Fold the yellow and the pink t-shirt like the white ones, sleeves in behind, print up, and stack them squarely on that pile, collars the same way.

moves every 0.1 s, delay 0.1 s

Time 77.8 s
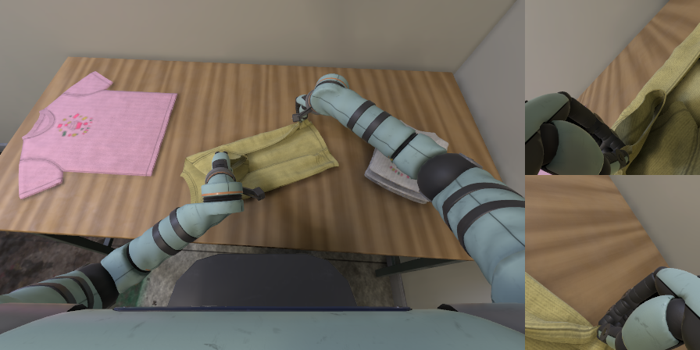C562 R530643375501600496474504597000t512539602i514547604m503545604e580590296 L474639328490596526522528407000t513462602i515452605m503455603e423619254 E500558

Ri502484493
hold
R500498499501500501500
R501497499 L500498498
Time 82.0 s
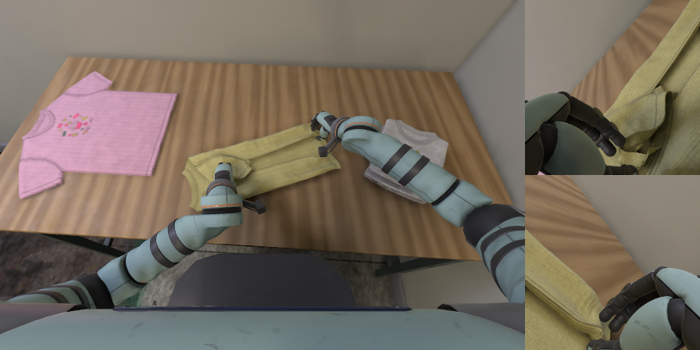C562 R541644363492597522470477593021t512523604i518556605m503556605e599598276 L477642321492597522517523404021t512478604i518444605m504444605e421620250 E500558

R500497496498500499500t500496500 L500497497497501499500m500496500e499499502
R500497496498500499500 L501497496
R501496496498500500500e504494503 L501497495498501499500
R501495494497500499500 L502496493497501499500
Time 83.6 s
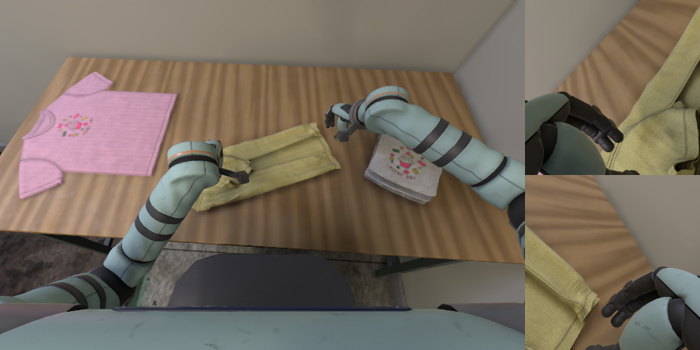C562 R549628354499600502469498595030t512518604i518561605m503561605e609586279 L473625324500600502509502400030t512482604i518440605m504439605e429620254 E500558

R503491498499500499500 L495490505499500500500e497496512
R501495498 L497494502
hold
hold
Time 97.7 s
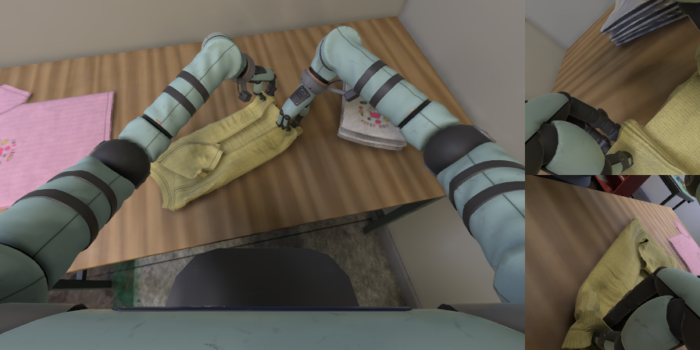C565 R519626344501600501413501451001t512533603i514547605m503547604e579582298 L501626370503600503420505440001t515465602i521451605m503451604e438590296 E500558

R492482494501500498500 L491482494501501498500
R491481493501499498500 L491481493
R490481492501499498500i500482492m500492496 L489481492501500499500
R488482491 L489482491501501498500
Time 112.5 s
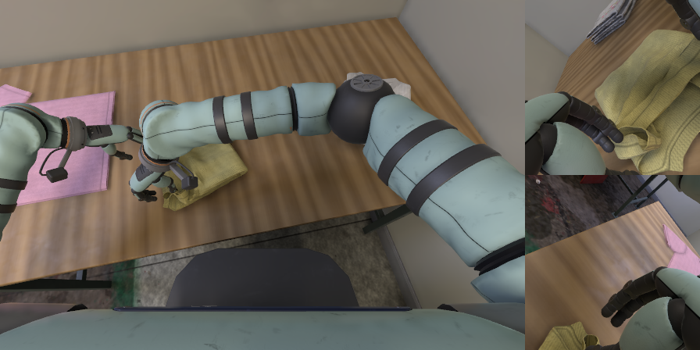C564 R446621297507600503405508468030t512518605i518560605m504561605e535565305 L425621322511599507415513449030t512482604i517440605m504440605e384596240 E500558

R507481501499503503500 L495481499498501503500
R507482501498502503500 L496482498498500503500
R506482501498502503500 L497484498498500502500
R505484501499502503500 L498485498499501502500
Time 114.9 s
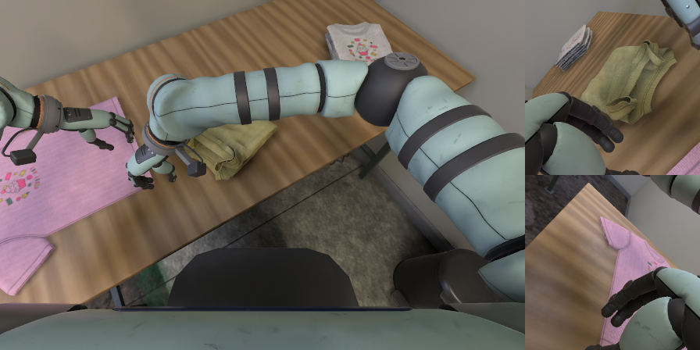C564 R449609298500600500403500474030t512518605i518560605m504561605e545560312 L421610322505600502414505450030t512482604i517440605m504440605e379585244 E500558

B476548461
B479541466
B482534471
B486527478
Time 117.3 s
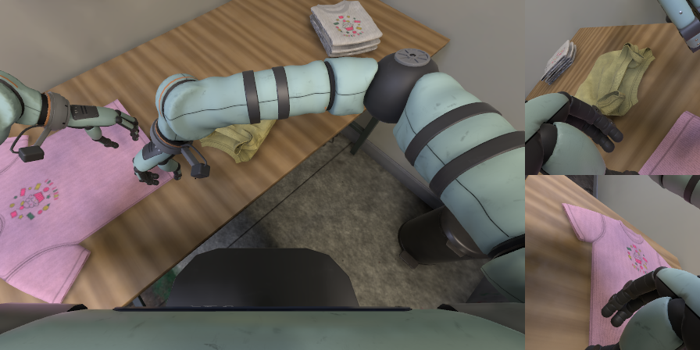C564 R452609300500600500401500485030t512518605i518560605m504561605e546559310 L424610323504600502414504449030t512482604i517439605m504440605e377585246 E500558

R509499507499510500500 L509499505500499501500
R509499507500511500500t500499500i500501500 L510499506500498501500m500499500
R510499508500512499500 L511498506
R511499509499513499500 L512498507499499501500
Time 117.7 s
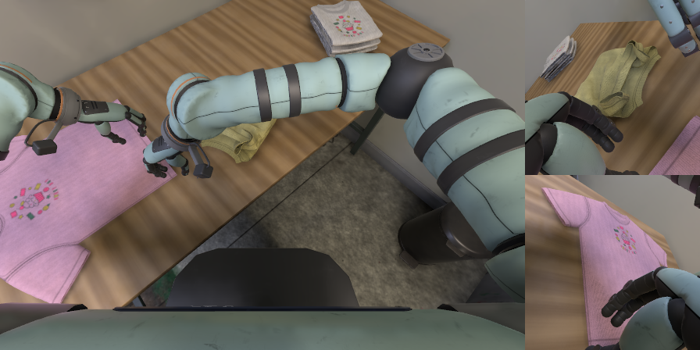C564 R455609304501600499400501501030t512518605i518561605m504561605e550558310 L427610326502600501415502447031t512482604i517439605m504439606e378585250 E500558

R512499510499514499500 L512499507499498501500
R512500510499515499500 L512499508500498501500
R512500511499516499500 L513498508500498501500
R513499511499516499500m500501500 L513499508499498501500
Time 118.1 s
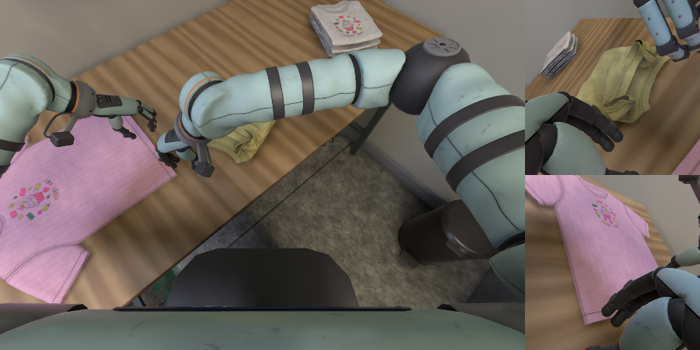C564 R460610308502600496403503523031t512517605i518561605m504561605e554556311 L432611330501600500416501445031t512482604i517439605m504439606e380586256 E500558

R514499511500516499500 L514499509499498501500
R513499511500516499500 L514498509500498502500
R514499512499517499500 L514498509500498502500
R514499512499518499500 L515499509499498501500e512504516
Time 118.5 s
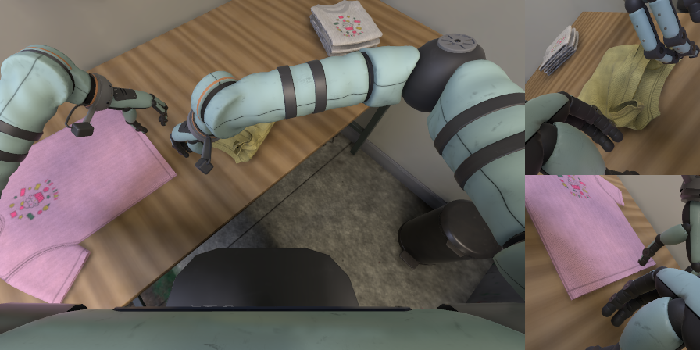C564 R465610314502600495412505547031t512517605i518561605m504562605e558555311 L438611334498600498418498442031t512482604i517439605m504439606e383586262 E500558

R514500512499518498500 L515499509499498501500
R515500513499517498500 L515499509499498501500t500501500
R515500513499517499500 L515498510500498501500
R514499512499518499500 L515498510500498502500
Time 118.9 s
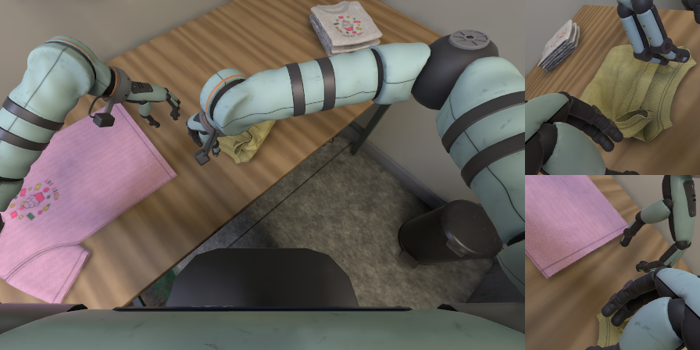C564 R471611319503600492425507566032t512517605i518561605m504562605e561554311 L443611338497600496420496440031t512482604i517439605m504439606e387587269 E500558

R514499512500518499500 L515499509499498502500
R514499512500517499500 L514499509499498501500
R514499512499517498500 L514499509500498501500
R514499512499517498500t500499500 L515499509500498501500i500499500m500499500
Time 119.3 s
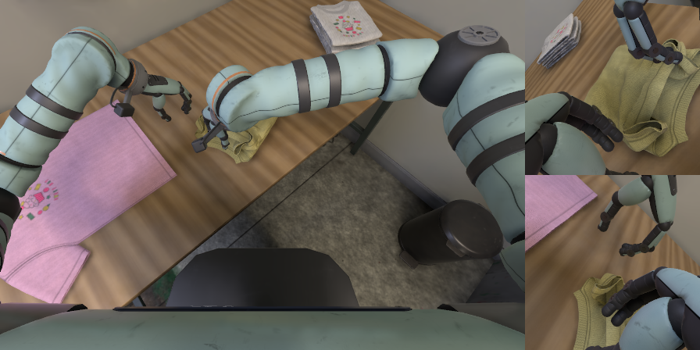C564 R477611326501600490448509585032t512517605i518561605m504562605e563553311 L450611343495600495422493438032t512483604i517439605m504439606e392586275 E500558

R513499511499517499500 L514498509499498501500
R513500510499516499500 L514498508499499502500
R513500510499515499500 L513498508500499502500
R512499510500515499500 L513499508500498501500
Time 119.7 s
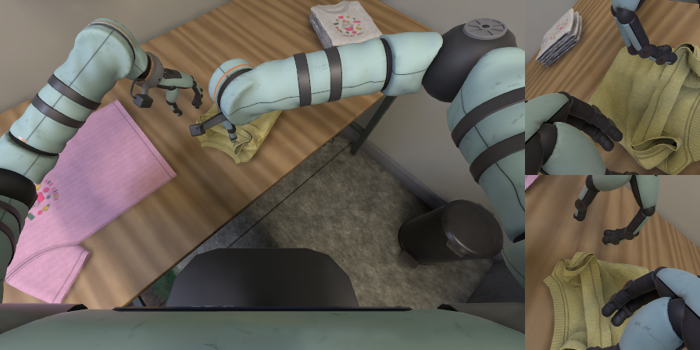C564 R483611331500599488472512595032t512517605i518561605m504562605e563551312 L456612348493600493424490436033t512483604i518438605m504438606e397586281 E500558

R512499510500514499500 L512499507500498501500
R511499509499513499500i500501500 L511499507500499501500
R510499508499513499500 L510498507500498501500
R510499508500512499500 L510498506499498501500
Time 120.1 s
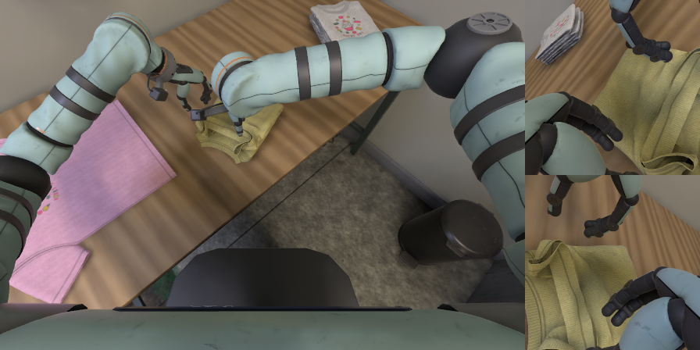C564 R487612336499599487493513599032t512517605i518562605m504562605e563550312 L460612351491599492425489434033t512483604i518438605m504438606e401585286 E500558

R509499507500510499500 L510499505e512502508
R508499506500510499500 L509498505500499501500
R507499505500509499500 L507498504
R507498505500507500500m500501500 L506498503t501501500
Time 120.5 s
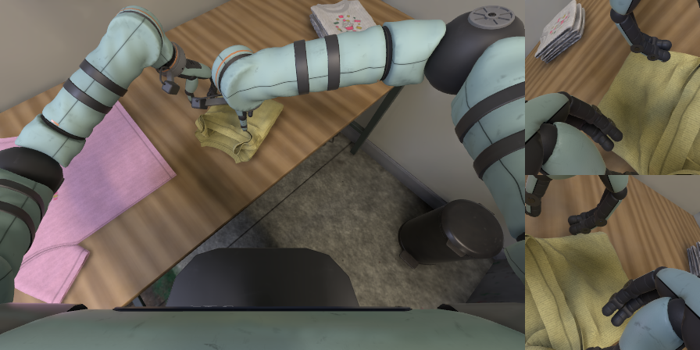C565 R491612339498599487509513599033t512517605i518562605m504562605e562548312 L464612354490599491427487433033t512483604i518438605m504438606e405585289 E500558

R505498504500506500500 L506499502500499500500
R504499502499505500500 L505499501
R503499501499503500500 L503498501
R503499501500502500500
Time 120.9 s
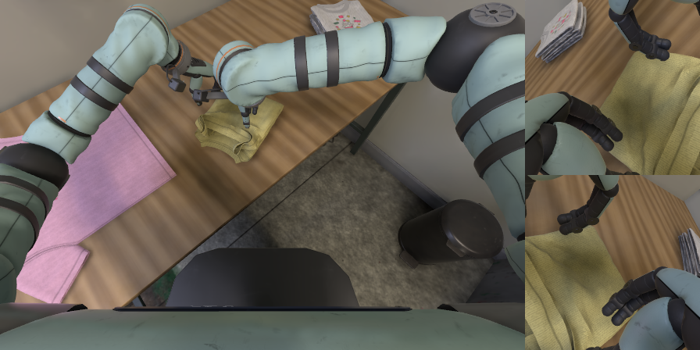C565 R492612341497599486517514598033t512517605i518562605m504563605e562547312 L466612355490599491428486432033t513484604i518438605m504438606e408585291 E500558

hold
L501499499
hold
hold
R500499499499500501500t500497500i500503500m500502500 L501499499498500501500t500503500i500497500m500497500
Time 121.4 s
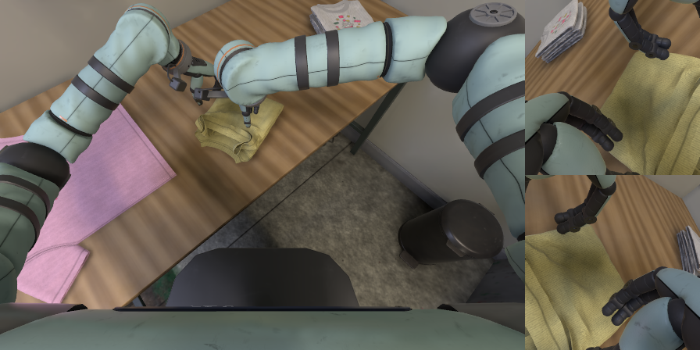C565 R493612341497599486519514597033t512517605i518562605m504563605e562547312 L466612356490599491428487432033t513484604i518438605m504438606e408585291 E500558

R500500499498500502500 L501500499496500501500
R501502500497500505500t500495500i500504500m500504500 L502501500494499500500t500504500i500495500m500496500
R501503501496501507500t501498500i500502500m500502500 L502503500492499500500t500502500i500498500m500498500
R500504502495501508500t501495500i500504500m500505500 L502504500491499501500t500504500i500496500m500496500
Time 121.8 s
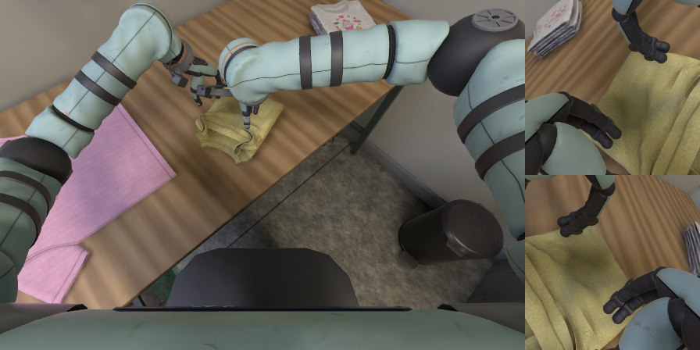C565 R493613341492598482518519597040t512513605i518566605m504566605e564549312 L466613356490598483428481433041t513487604i518434605m504434606e409583292 E500558

R500505502494501509500t500498500i500502500m500502500 L502504501489499501500t500502500i500498500m500498500
R500506502493501509500t500495500i500505500m500505500 L502506500488499501500t500505500i500495500m500495500
R500506502493501509500t500498500i500502500m500502500 L502506500489499501500t500502500i500498500m500498500
R500507501494501509500t500494500i500505500m500505500 L502507500490499501500t500506500i500495500m500495500
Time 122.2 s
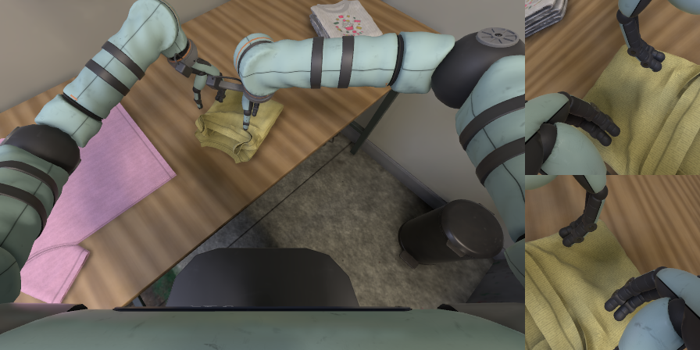C565 R492616342479594473516531594048t513509605i518570605m503570605e568553311 L467616356489594467429469436048t513491604i518430605m503430606e413580296 E500558

R500507500495501508500t500498500i500502500m500502500 L502507500491499501500t500502500i500498500m500498500
R500506500497501506500t500494500i500506500m500506500 L502506499494499501500t500506500i500494500m500494500
R500506500498500504500m500504500 L501505499496499501500i500496500
R499506499 L500505498
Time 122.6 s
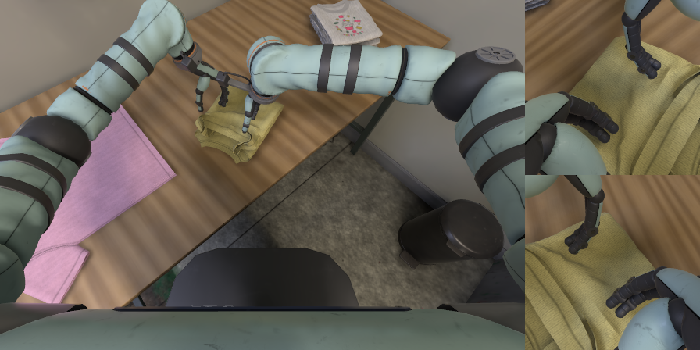C565 R491619343469589467514538591058t513504605i518575605m503575605e571558309 L467619355488589456431460439058t513495605i518425605m503425606e418579299 E500558

R499506497 L500506497
R499506496 L499507496
R499506496 L499506496
R499505496 L498505496
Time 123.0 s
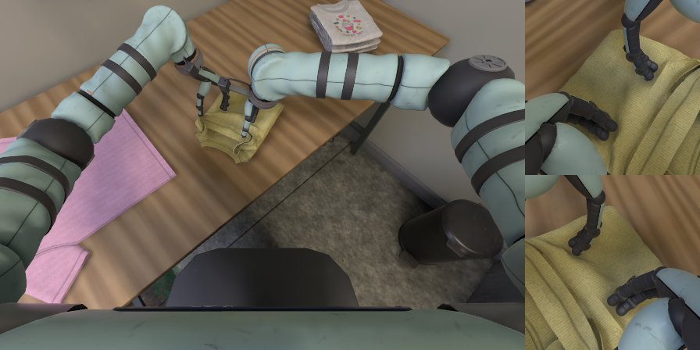C565 R491623342469589466513539591062t513502605i518577605m503576605e571561309 L467623355488588455431460440062t513498605i518424605m503423606e419580299 E500558

R498503495 L498503495
R498501494 L498501494
R498499493 L497499494
R497498492 L496498492
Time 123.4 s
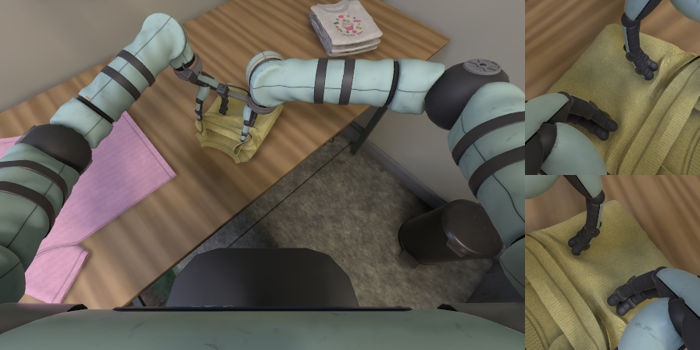C565 R490624340469589467513539591062t513502605i518577605m503576605e570562309 L466624353488588455431460440062t513498605i518424605m503423606e417581297 E500558

R496498491 L496498491
R495499490 L496499490
R495499490 L496499489
R496499490 L495498489
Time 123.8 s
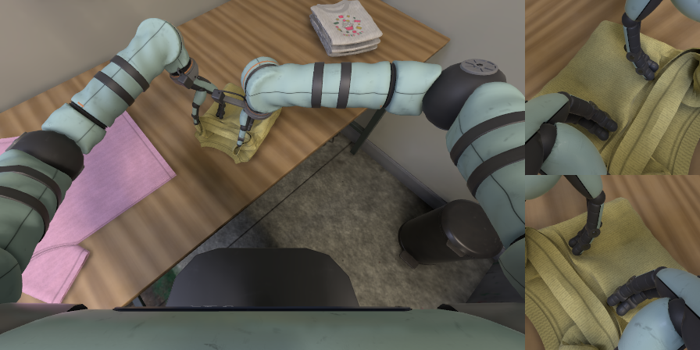C565 R488624337469589467513539591062t513502605i518577605m503576605e570562309 L464625349488588455431460440062t513498605i518424605m503423606e414583295 E500558

R496499489 L495498490
R495499490 L495499490
R495499490 L495499490
R496499490 L496499491
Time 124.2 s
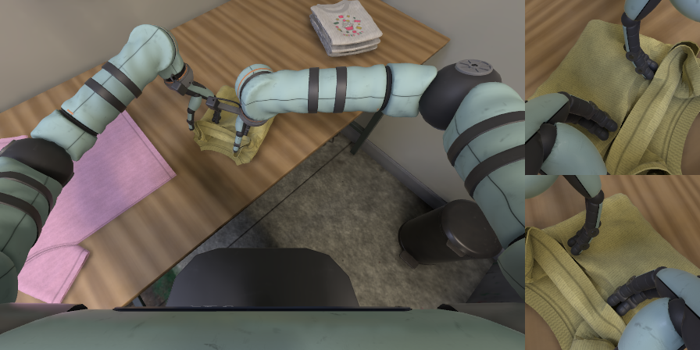C565 R485625333469589467513539591062t513502605i518577605m503576605e568563309 L462625345488589455431460440062t513498605i518424605m503423606e410584292 E500558

R496499491 L496499491
R496499492 L496499491
R497500492 L497499491
R497500491 L497499492
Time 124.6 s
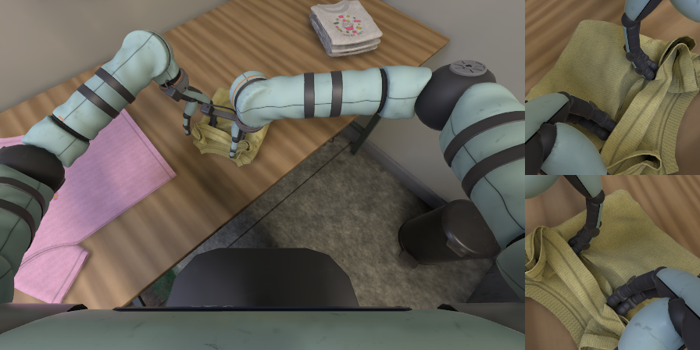C565 R483625329469589467513539591062t513502605i518577605m503576605e567563309 L460625342488588455431460440062t513498605i518424605m503423606e406585290 E500558

R497500491 L496500492e498505495
R497500492 L497500492
R497500492 L497500492
R496500491 L496499492
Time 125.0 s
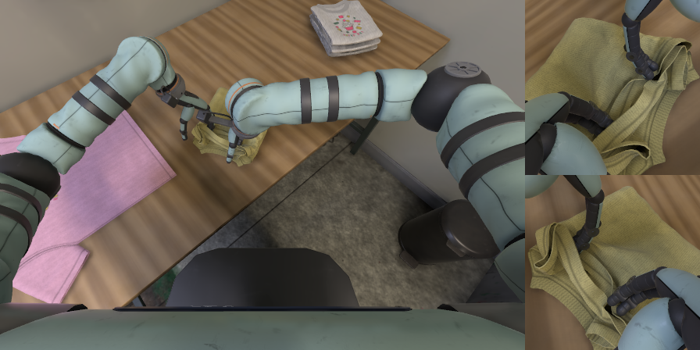C565 R482626326469589467513539591062t513502605i518577605m503576605e566564309 L458626339488588455431460440062t513498605i518424605m503423606e404586287 E500558

R496501491 L496500491
R496501491 L496500490
R497500491 L496500491
R498499493 L498500493
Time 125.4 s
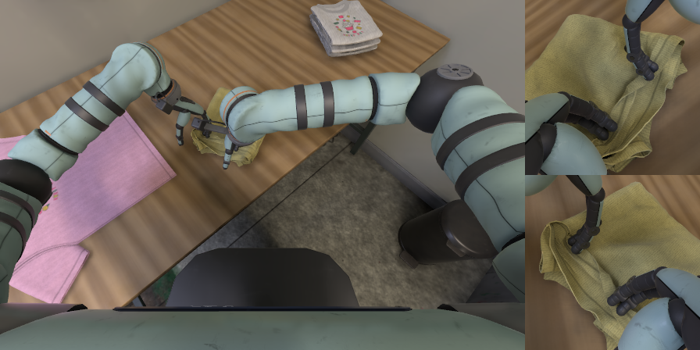C565 R480626322469589467513539591062t513502605i518577605m503576605e564564309 L456626335488589455431460440062t513498605i518424605m503423606e401587284 E500558

R498499495 L499500495
hold
hold
R501499499
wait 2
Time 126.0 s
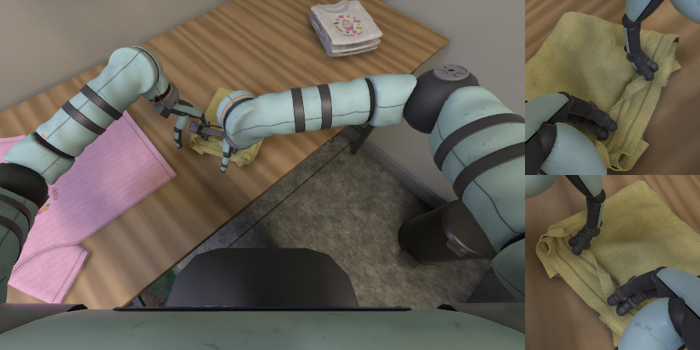C565 R479627321469589467513539591062t513502605i518577605m503576605e563565309 L456627334488588455431460440062t513498605i518424605m503423606e400587283 E500558

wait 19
R500499497 L499498497
R499499494 L497499494
R498498492499501500500 L496499492
R497498490 L495499491
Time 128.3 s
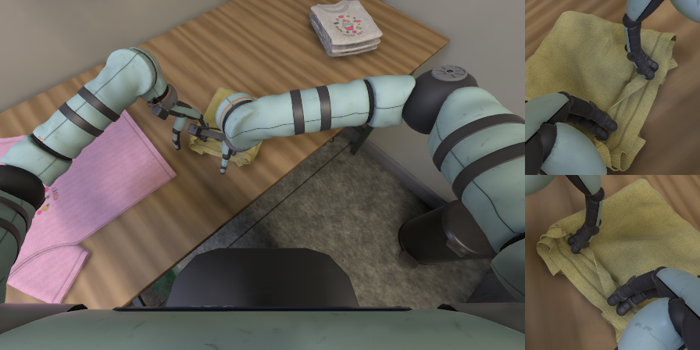C565 R478627319468589467514539591062t513502605i518577605m503576605e563565309 L455627332488588455431460440062t513498605i518424605m503423606e399587282 E500558

R497499491 L496499492500500499500
R499499493t500501500i500498500m500499500 L497498494501500499500t500499500i500501500m500502500
R501497496501500499500t500504500i500497500 L499497497502500499500t500495500i500503500
R503495499503499498500t500502500m500498500 L500496501503500499500t500498500i500502500
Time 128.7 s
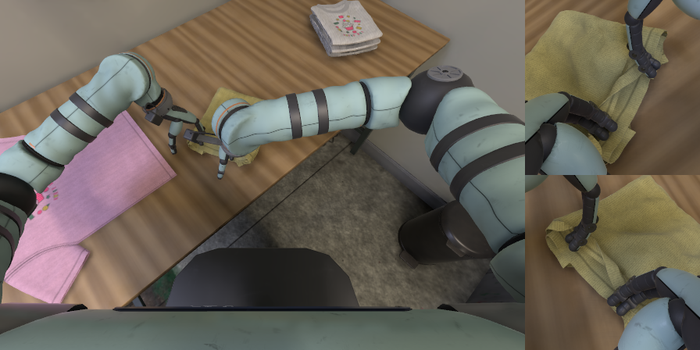C565 R478627317469589466514540591061t513502605i518576605m503576605e562565309 L453627330489589456431461439061t513497604i518424605m503424606e396587279 E500558

R504493501505499497500t500503500i500498500 L501493503505501498500t500497500i500502500
R506491502507499496500t500507500i499495500m500496500 L502491504507501496500t500499500m500502500
R507491503508499495500t500501500i500499500m500499500 L502490505509501496500t500496500i500503500
R507491503509499494500t500505500i500496500m500497500 L502490506510501496500t500499500i500502500
